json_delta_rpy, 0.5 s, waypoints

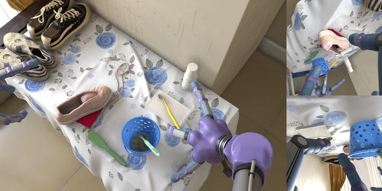R 580 -236 94, 32 60 -73, -29 80 53, 27, tips 0 -24 179, 144 0 159, 0 23 179, -144 0 159. L 512 265 150, 40 -48 -78, 64 75 -13, 84, tips 0 52 179, 144 0 160, 0 -51 179, -146 0 157. Camera 263 -214 953, 42 13 -90, 28 -96 -1

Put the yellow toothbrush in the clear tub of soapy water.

{"right": {"position": {"x": -16.4, "y": -29.3, "z": 84.7}, "rotation": {"roll": 0.3, "pitch": -0.1, "yaw": 0.1}, "thumb": {"thumb_x": 0.0, "thumb_y": 0.3, "thumb_z": 0.3}, "index": {"index_x": 1.4, "index_y": 0.0, "index_z": -1.3}, "middle": {"middle_x": 0.0, "middle_y": -0.3, "middle_z": 0.2}, "ring": {"ring_x": -1.4, "ring_y": 0.0, "ring_z": -1.3}}, "left": {"position": {"x": -0.1, "y": 0.0, "z": 0.0}, "thumb": {"thumb_x": 0.0, "thumb_y": -0.3, "thumb_z": 0.2}, "index": {"index_x": 3.2, "index_y": 0.0, "index_z": -3.1}, "middle": {"middle_x": 0.0, "middle_y": -0.4, "middle_z": 0.1}, "ring": {"ring_x": -0.6, "ring_y": 0.0, "ring_z": -0.7}}}
